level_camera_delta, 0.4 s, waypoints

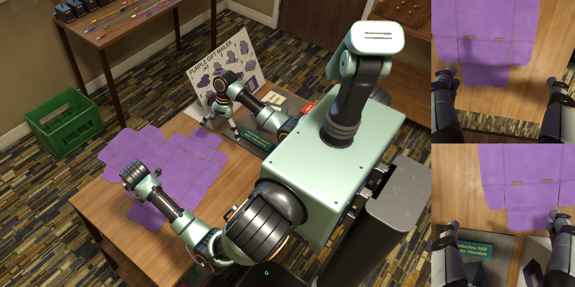R 17 1077 958, -8 98 -19, -87 2 49, 126, tips 0 -84 140, 12 83 141, -12 83 141. L -205 1078 629, 13 98 17, 87 -3 -49, 126, tips 0 84 140, 12 -83 141, -12 -83 141. Base. Camera 2010, 0 77 64, 100 0 0

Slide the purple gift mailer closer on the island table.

R500516500t500499499i500500500m500500500 L500514500500499500500t500500500i500499500m500499500 B500500500
